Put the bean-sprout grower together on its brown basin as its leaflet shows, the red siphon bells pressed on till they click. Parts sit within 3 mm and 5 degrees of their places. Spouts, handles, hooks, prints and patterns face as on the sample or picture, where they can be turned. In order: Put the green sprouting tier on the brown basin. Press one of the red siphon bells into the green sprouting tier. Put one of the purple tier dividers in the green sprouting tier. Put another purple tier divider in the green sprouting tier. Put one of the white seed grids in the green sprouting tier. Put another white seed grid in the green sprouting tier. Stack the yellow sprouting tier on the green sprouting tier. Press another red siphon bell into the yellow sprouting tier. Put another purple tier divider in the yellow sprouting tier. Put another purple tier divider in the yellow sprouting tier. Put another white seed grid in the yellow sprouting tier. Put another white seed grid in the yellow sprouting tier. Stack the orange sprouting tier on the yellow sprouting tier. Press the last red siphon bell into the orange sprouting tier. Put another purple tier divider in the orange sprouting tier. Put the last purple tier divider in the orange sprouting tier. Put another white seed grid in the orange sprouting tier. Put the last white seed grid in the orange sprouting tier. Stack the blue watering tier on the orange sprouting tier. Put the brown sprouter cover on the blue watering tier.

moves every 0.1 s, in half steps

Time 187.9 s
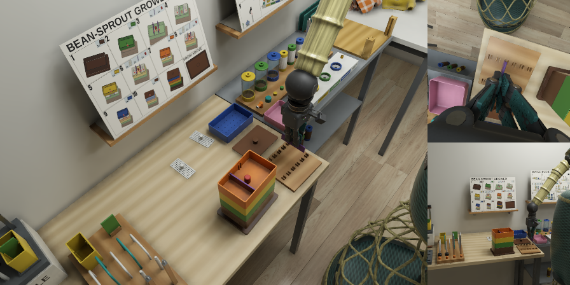C551 R544714421501600500430501428003e597564477

R449436445496496498500
R449436443e495494485
R449436441498496498500e492494483
R449434443498496498500e488494481
R449436443e486494481
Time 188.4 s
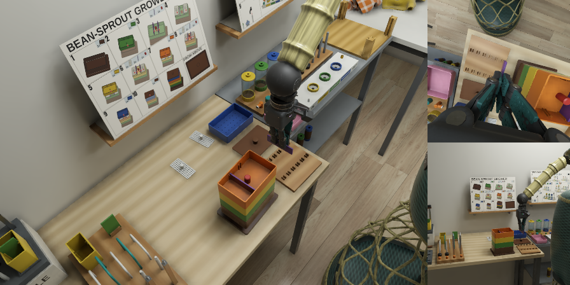C551 R530696405504600498433501426003e595562472

R447438443496498500500
R444446438496496498500
R442456436498496498500e463506462
R444472436498496498500e457512462
R448488439e456516460
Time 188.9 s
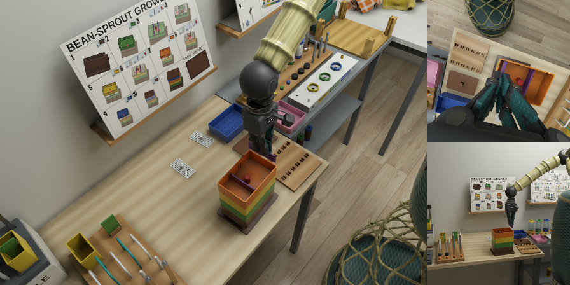C551 R515684388506600496435501424003e587562463

R456502452498498500500
R467510465
R484516480
R497516494
R500508500
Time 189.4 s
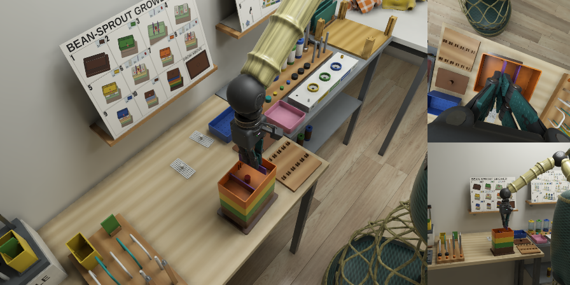C551 R509687382506600496436501423003e579566456

hold
R500500500
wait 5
R502504500
R502510500500500498500
R500512500
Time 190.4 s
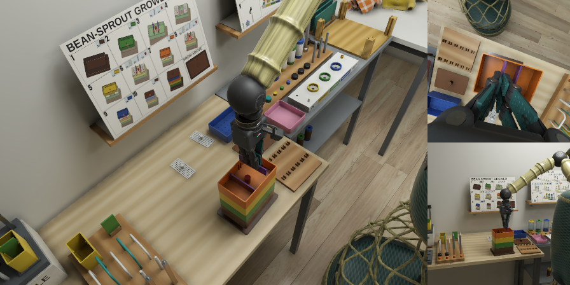C551 R510688382507600496436501423003e579567456

R498510500
R498506502
R498506502502500500500
R500508502502500502500
R500512498504500504500e496500496
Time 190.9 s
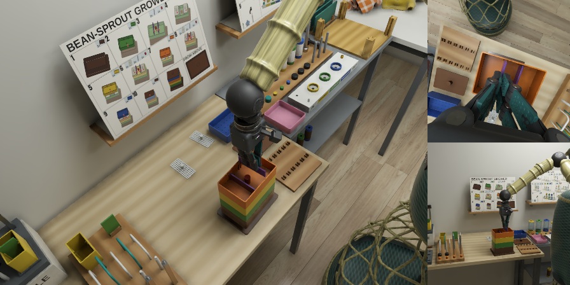C551 R509690382506600496436501423003e578567455

R502516496505500507500e498494484
R504520496507500509500e499486470
R504520496505500507500
R502518498
R500518500
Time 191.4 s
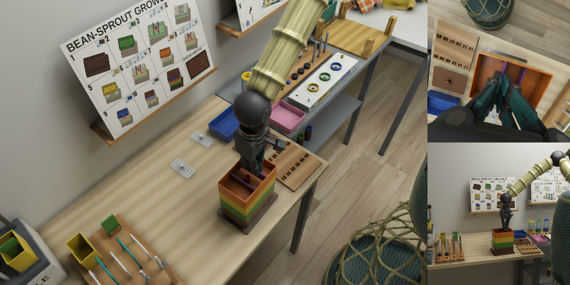C551 R510695382501600501436501423003e577566450

R500514500500500500510
R500508500500500500508
hold
hold
hold
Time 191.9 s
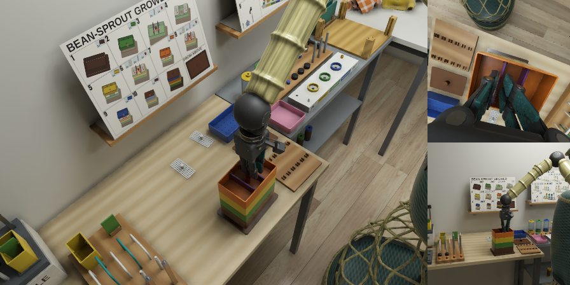C551 R510698382501600501436501423014e576566449

hold
R500498498
hold
hold
R500490500
R500478500
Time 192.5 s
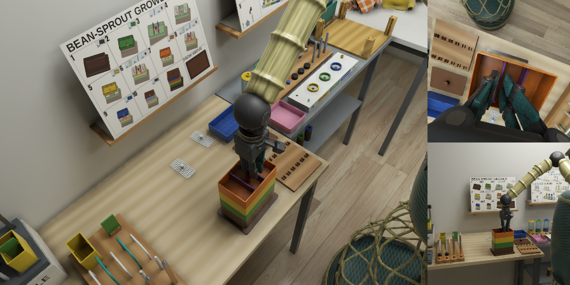C551 R510697382501600501436501423014e576566449

R494466503e513492511
R483462510e510496517
R460474524e498510516
R436490534500502500512e486524517
R422506543e474538516
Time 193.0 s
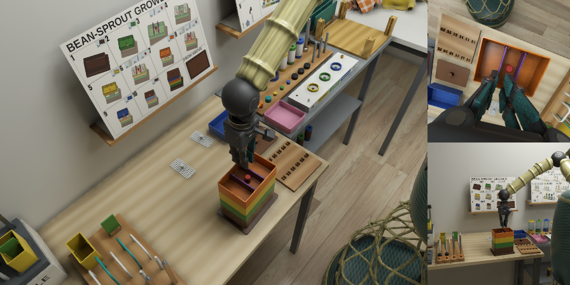C551 R501690387501600501435501424015e577567453

R415516546e469544511
R419532545e465552509
R423544545500502502500e463556507
R426554543e462560502
R430560538e460562498
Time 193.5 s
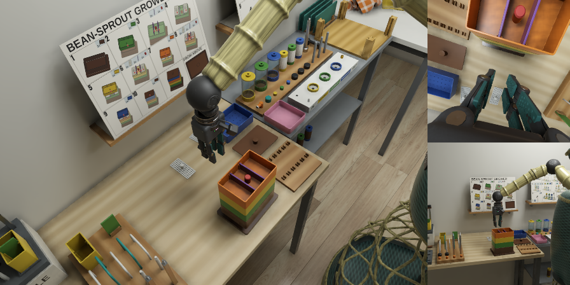C551 R479699399502600500435501424026e567582456

R432564536e460566496
R434566536500502502500e460568496
R434568538e462572496
R434566536e465572493
R436564534e467572489
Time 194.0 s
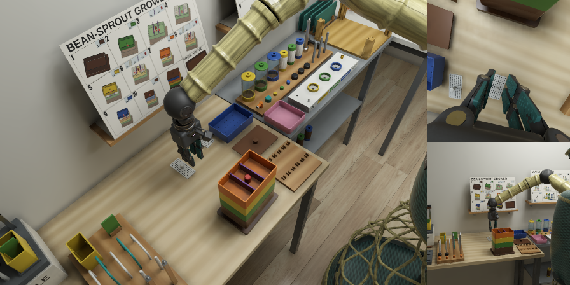C551 R463715408502600499434501425026e556602455

R443558531e471570489
R455550526
R468542517
R483530508
R494520501
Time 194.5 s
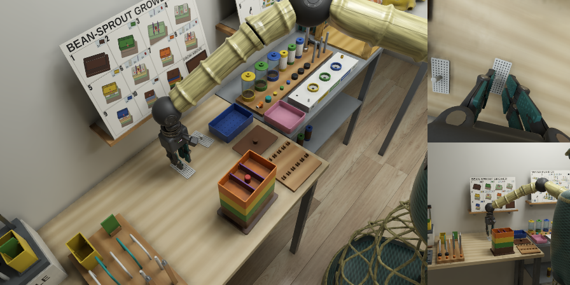C551 R450729415501600499434500425026e550617452

hold
hold
hold
hold
hold
R500500500500502500500
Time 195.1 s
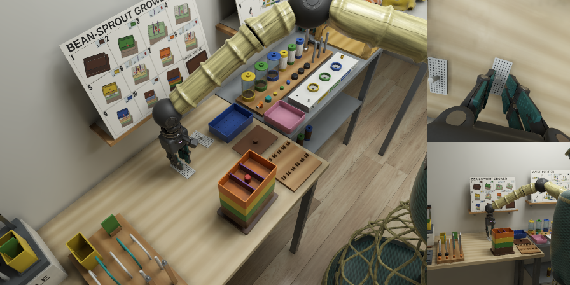C551 R450730415501600499434500425026e550617452

hold
hold
R500510500
R500520502
R500524502
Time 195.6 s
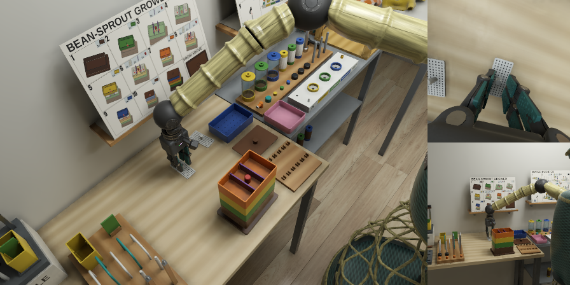C551 R450733416501600499433500426026e550619452

R500520500
R502514500
hold
R500502500
R500500498500500500474
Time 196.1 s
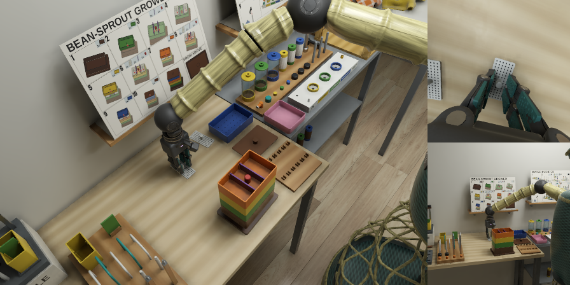C551 R450736416501600499433500426026e549620451

hold
hold
R500500500
R500498500
R500488500e504494504
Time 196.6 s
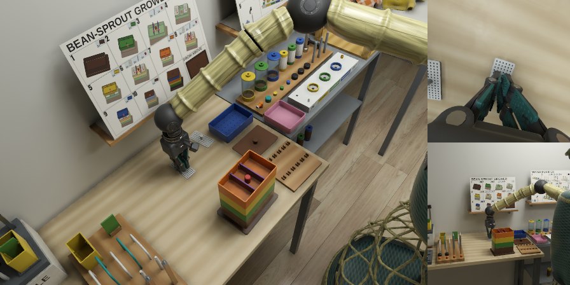C551 R450735415501600499433500426006e549620451

R504472496e507482507
R515452485e513462507
R529434471e518442506
R542420458e524428504
R549418450498500498500
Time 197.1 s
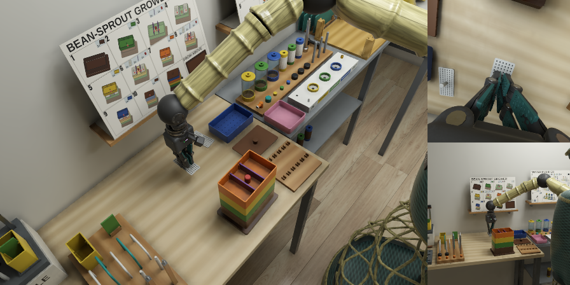C551 R457719408500600500433500426005e553608453

R551418449
R551418449498498496500
R553418447496498496500e528436499
R553418447e530440501
R555422447498500496500e530442497
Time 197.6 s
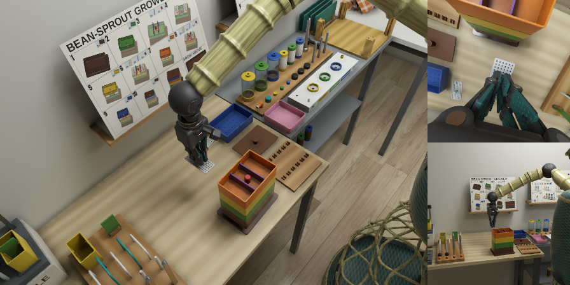C551 R472697394502600498434500425005e562588452

R558428441498498496500e529446493
R565440434496498496500
R569454430496498496500
R571470428e520460482
R569486430498498496500e514472483
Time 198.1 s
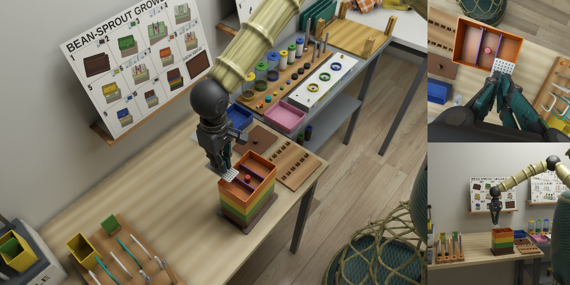C551 R490685377504600497435500424005e569574448

R558500443
R544510456496500498500
R527516472
R511518489
hold
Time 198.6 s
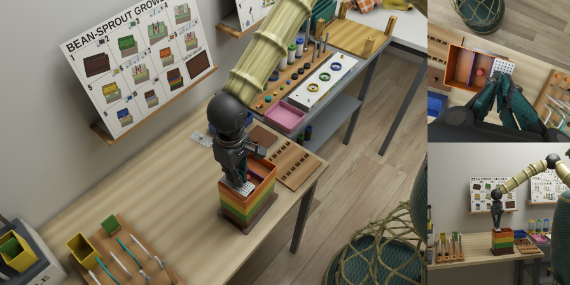C551 R498688368506600495435500424005e570571444

hold
hold
hold
hold
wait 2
R500506500500498500500
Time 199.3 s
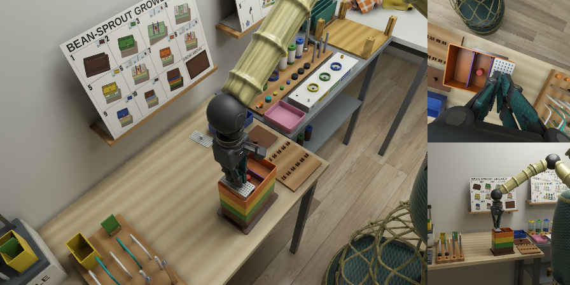C551 R498688368506600495435500424005e570571444

R500512500
R500514500
R500510502
R498506502e496508504
R498504502502500500500e496506502
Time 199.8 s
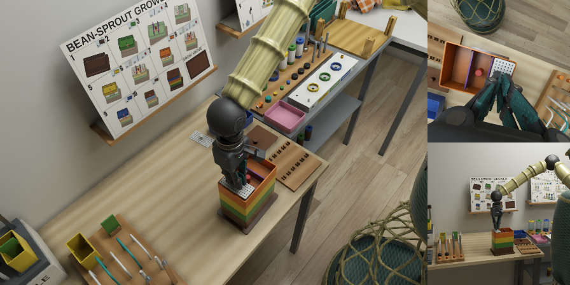C551 R498691369506600495436500423005e568572444

R500506500504500504500
R500506496507500509500
R503504494507500507500
R502506496504500504500
R500514500502500502500
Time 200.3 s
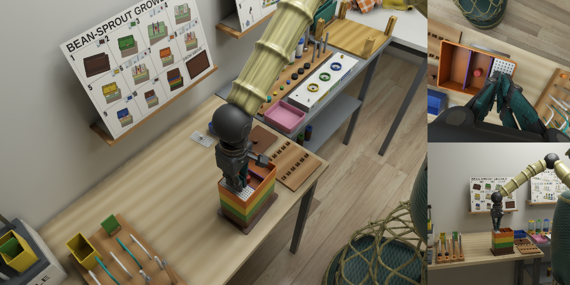C551 R498693368501600500436500423005e569570440

R500518500
R502524498
R502528498
R500524500
R500516500500500500510e494512503
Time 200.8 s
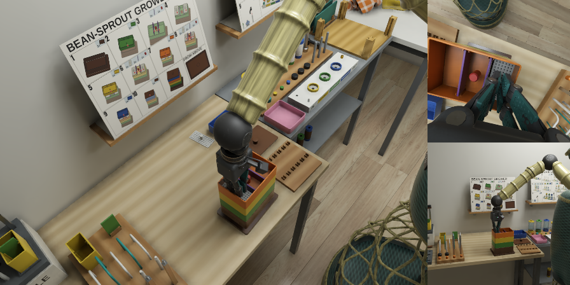C551 R498699368501600500436501423005e567572438

R500508500500500500503e495508506
R500502500500500500506
hold
R500500500
hold
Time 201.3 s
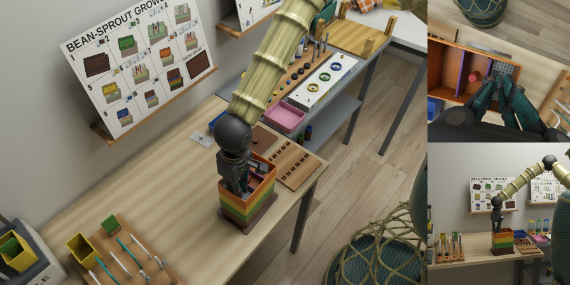C551 R498700368501600500436501423012e566573439

hold
hold
R500500500
hold
hold
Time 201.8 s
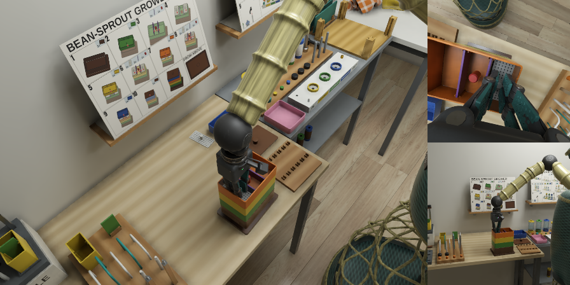C551 R498700368501600500436501423012e566573439

hold
hold
R500488500
R500474500
R500460504
R497454512
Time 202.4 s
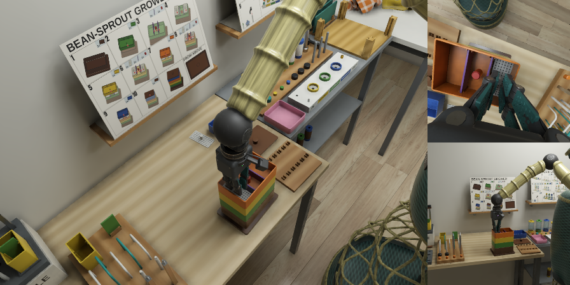C551 R498695369501600500436501423012e568570439

R487462533500500502500e517492530
R477478556500500502514
R470496580502498502500
R465504593e509514549
R463514595504498502500e505524551
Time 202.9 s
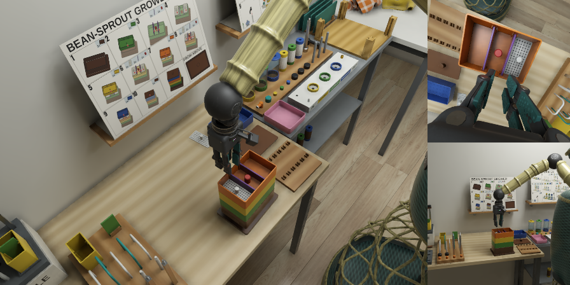C551 R492690386499600501437500423026e572571450

R461526595504496504500e502526544
R463540593504496504500e498530540
R463544589504498504500e496534538
R468552583504498504500e493538533
R466556583504498504500e491540531
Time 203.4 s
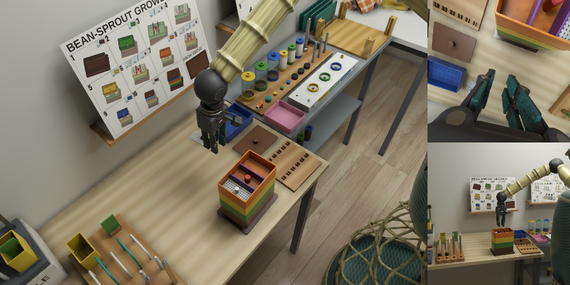C551 R482700410496600503439500421026e572580462

R468560583504498504500e489544531
R468558581504498504500e491544529
R468556581504498504500e491544529
R468556581504498504500e491546527
R468556579504498504500e492548525
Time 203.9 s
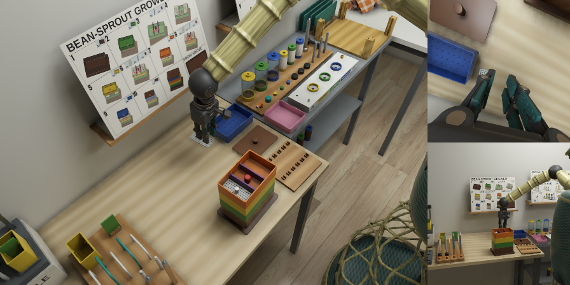C551 R473716433493600505440500420026e569593470

R471552572
R476544560502498502500
R484538543
R492530521
R495522508
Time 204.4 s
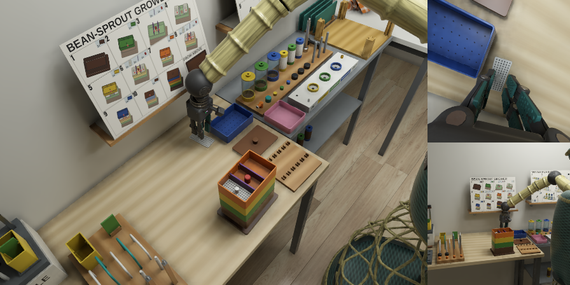C551 R467728448492599506441500419026e567604475

hold
hold
hold
hold
hold
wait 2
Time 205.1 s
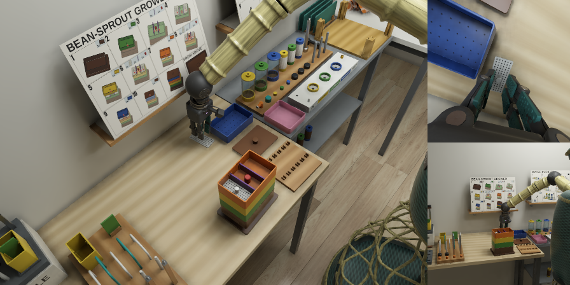C551 R467729448491599506442500419026e566604474

R500512500
R500522502e496516504
R498526502e494520503
R498524502e494518501
R498516500
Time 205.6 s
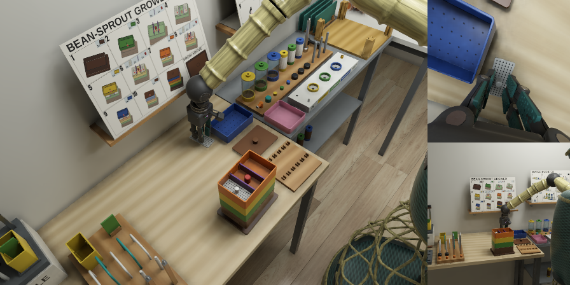C551 R466735448491599506442500419026e565608475

R498506500
R500502500
R502500500500500502474
R500500500
hold
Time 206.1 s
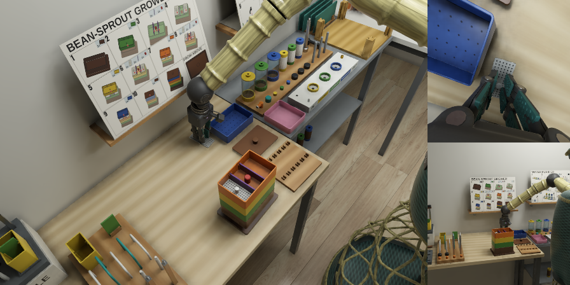C551 R466736448490599506441499419007e565608475

hold
R500498500
R500488500
R502474496
R512452483500500498500
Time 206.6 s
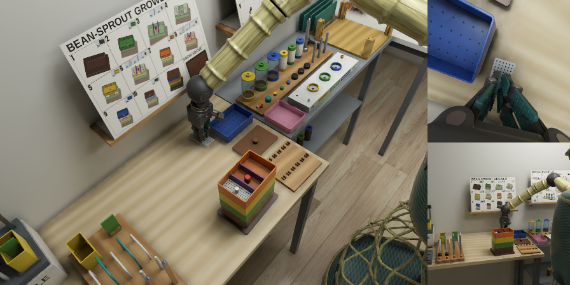C551 R466733448490599506442499419006e566606475

R523436470e518452498
R534428455e524442496
R543426446498502498500e527436492
R546426438496502496500e527436489
R546426436496502496500e525440486
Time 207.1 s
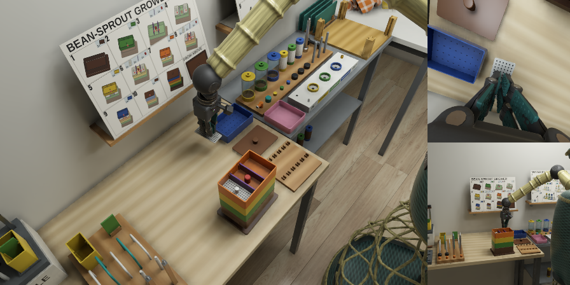C551 R476714436492599506441500419006e572590473

R548428436496502496500e527442487
R550430434497502494500e528444485
R551430432497502494500e528448485
R551432432496504496500e528450485
R553438431496504496500e528454485
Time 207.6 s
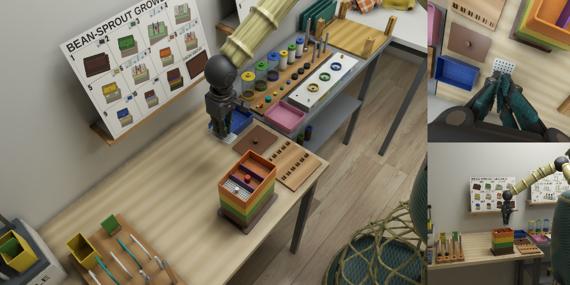C551 R489695418495600504439500421006e580574468

R555446427497502494500e524458480
R558458421497502494500e518462476
R560468417495504493500e515464473
R560480419e509470473
R559492425496502496500e505476472
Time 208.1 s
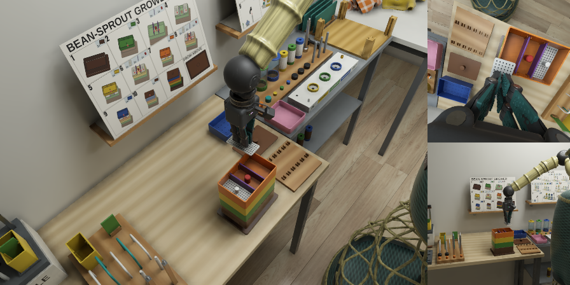C551 R505685398499600501437500423006e585563461

R548504436496502496500e498486474
R537512451e494494479
R519516472
R509516489
R502510496
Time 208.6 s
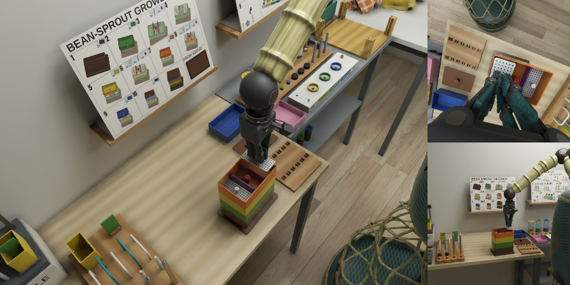C551 R514688387501600500436500423006e584561456

hold
R500500500
hold
hold
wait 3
R500506500
